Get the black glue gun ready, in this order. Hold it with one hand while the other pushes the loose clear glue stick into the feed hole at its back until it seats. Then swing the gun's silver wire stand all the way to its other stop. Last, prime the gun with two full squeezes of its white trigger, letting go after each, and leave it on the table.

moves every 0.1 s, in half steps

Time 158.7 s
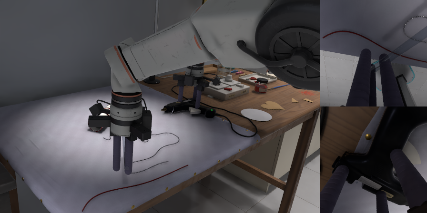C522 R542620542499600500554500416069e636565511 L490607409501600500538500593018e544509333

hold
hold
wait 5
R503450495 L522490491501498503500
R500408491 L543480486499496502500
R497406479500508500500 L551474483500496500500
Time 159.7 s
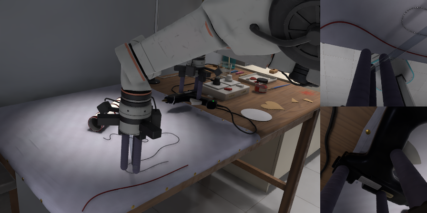C522 R542608541499600500553500415068e635563511 L495604407499600500536501593018e546503332

R494430468500520500500 L548476484501496498500
R489452465501528498500 L547478486501496498500e513470484
R488466462500534500500 L548478484499496497500e514472485
R490476457498536499500 L548478484498496499500e518470487
R492480453498536499500 L550476485500496500500e520470488
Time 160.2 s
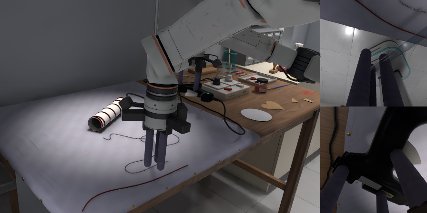C522 R539598531500600500525500403068e633560512 L508598403500600500532501595018e552492326

R488478453500536500500 L550476485500496500500
R486478453499536502500 L548478484
R488480453499536502500 L547478483499496497500
R489480452499536502500 L547478486
R489480452500536500500 L549478487500496500500
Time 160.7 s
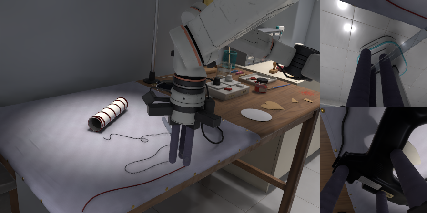C522 R535593518500600501490501401068e630558512 L521593399500600499529500596018e559483322

R488480453498536499500 L550476485500496500500
R488478453497536501500 L548476484498496499500e519478485
R489478452499536502500 L547478483e519480485
R489480452500536500500 L548478484501496498500e524478488
R488480453499536502500 L548478484501496498500e526478488
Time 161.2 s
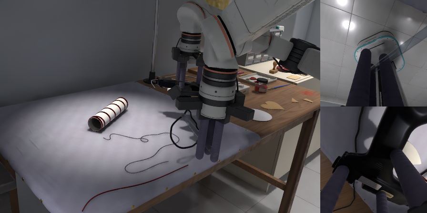C522 R531589505500600501456501410068e625553513 L535587396500600499525501597018e567475317

R489480452499536502500 L548478484498496499500e526480488
R488480453499536502500 L549478487498496499500
R488478453499536502500 L547476490500496500500
R488480453499536502500 L545476496500496500500
R488480453499536502500 L535482506
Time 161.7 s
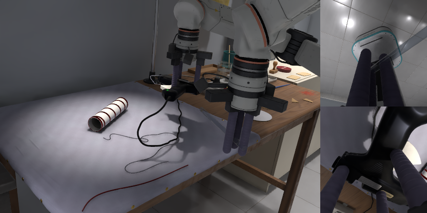C522 R527584492500600501428501431068e620545513 L547581394500600499521501598018e576468314

R488480453499534502500 L521488515499498497500
R488480453498536499500 L508492520
R486480453498536499500 L501496521
R487480451499536502500 L499496520
R490480453499536502500 L497498519
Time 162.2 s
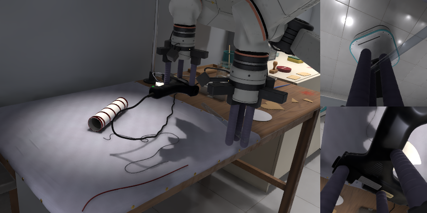C522 R523580480501600501408501460068e614535511 L548580400501600498521502598018e577469318

R492480453499536502500 L495498520
R494482450499534502500 L495498518e489510517
R502488443499522502500 L495498518e489510517
R509488437499510502500 L495498518e491510518
R510492458 Le494508512
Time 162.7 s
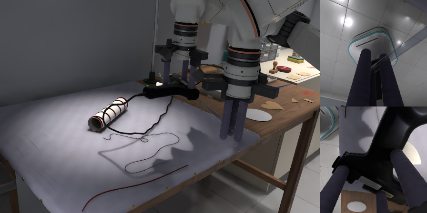C522 R523577465501600501402501481068e608529509 L546580405501600498521501598018e575471323

L502498501501500503500
hold
R503496499
hold
hold
L500498500
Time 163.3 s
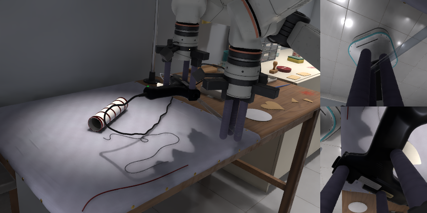C522 R523577465501600501402501481068e608529509 L546580405500600499521501598018e576471323

L501496512
R501496498 L500494522
L496494525500500500500
L496498521
L496498516
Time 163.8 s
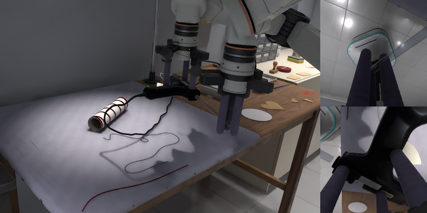C522 R523577465501600501402501481068e608529509 L545579411501600498521502598018e575473328

L495496515
L498498508
hold
hold
hold
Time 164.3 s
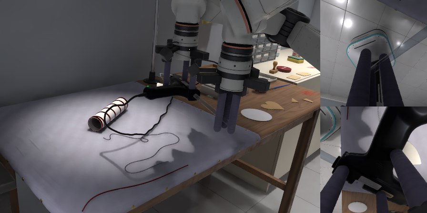C522 R523577465501600501402501481068e608529509 L544579413500600498521502598018e575474330

Le488508501
Le474514494
Le463520488
Le458524486
Le458526486
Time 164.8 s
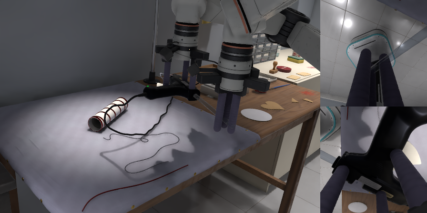C522 R523577465500600501402501481068e608529509 L544579413500600498521502598018e568477326

Le458528486
Le459530488
Le461530489
Le461534489
Le461536489
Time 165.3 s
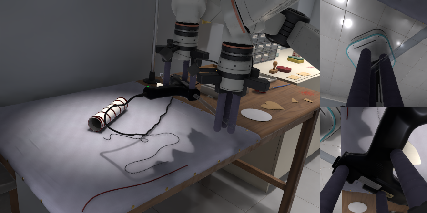C522 R523577465500600501402501481068e608529509 L544579413500600498521502598018e558484321

Le462536492
Le463538493
L503498499e465540494
Le467542494
L498498513e477536511
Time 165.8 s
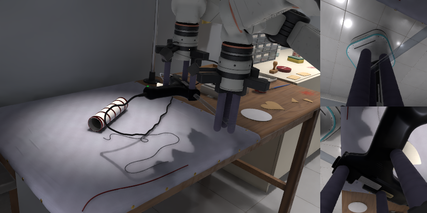C522 R523577465501600501402501481068e608529509 L544579413500600498521502598018e548494318

L490498533500500500500e491526536
L487498547e502518550
L486500549e505518552
L485500548e506520550
L485498548e508522551
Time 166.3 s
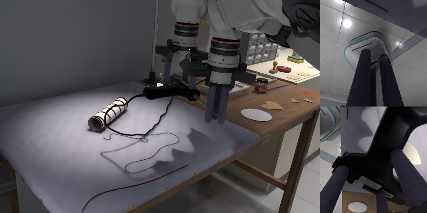C522 R523577465501600501402501481068e608529509 L540579426501600498521502598018e548499330

L488496537e506518541
L494498521
L499498511
L500498509
L497496510
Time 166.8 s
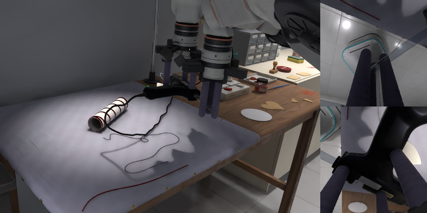C522 R523577464501600501402501481068e608529509 L538579432501600498521502598018e550502336

L497498510
L499498506
hold
hold
L504496497
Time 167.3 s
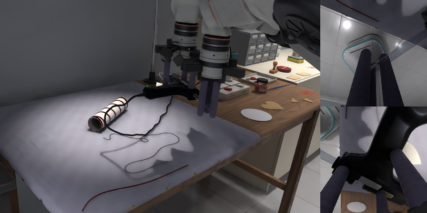C522 R522577465500600501402500480068e608529509 L537579434501600498521502598018e550502338

L506496492
hold
L503496495
hold
hold
L501498498500500500532
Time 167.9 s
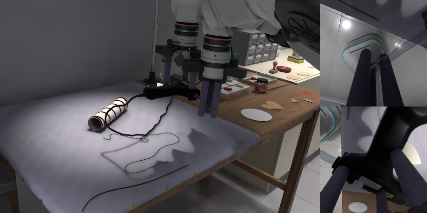C522 R523577464501600500402501481068e608529509 L538579433501600498521502598018e550502337

hold
hold
hold
L505496489
L516494454e488488458
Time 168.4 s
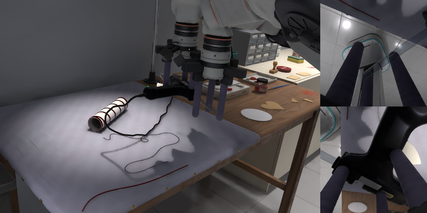C522 R523577465501600501402501481068e608529509 L538579432501600498521502598050e550501336

R502492501 L528492418500500500506e483476422
R497480514 L533486400e488470409
R494468533502498501500 L534482398500500500525e494470410
R501472543502488501500 L534476403e502470411
R509482545500476500500 L535468404498500499507e510470413
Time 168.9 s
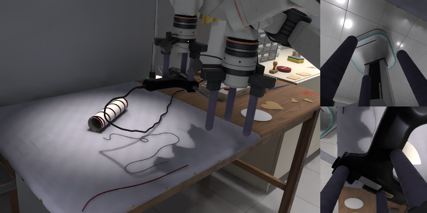C522 R522572471500600501403500477068e610529510 L546575407500600499521501598075e548493311

R515490541500468500500 L534464405e515472413
R520492539502464501500 L530466410e516478419
R520492539502464501500 L520480443
R520494539500464500500 L508492479
R521496542500464500500
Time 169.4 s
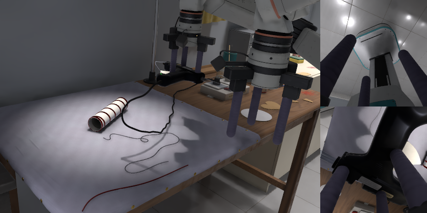C522 R526571483500600500415500447068e616536512 L552569390500600499521501598080e551487294

R521496542502464501500
R520494539503464499500
R521492538501464498500
R523492539500464500500
R522494540502464501500
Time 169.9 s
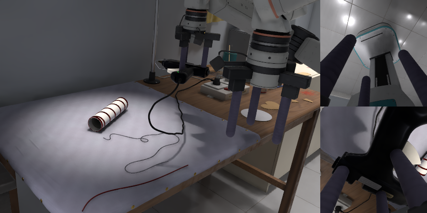C522 R531571494500600500436500423068e621544513 L552569390500600498521502598080e551487294

R522494540502464501500
R522494540501464498500e513514500 Le498502504
R522494540501464498500
R526494547501458498500
R528492550500456500500
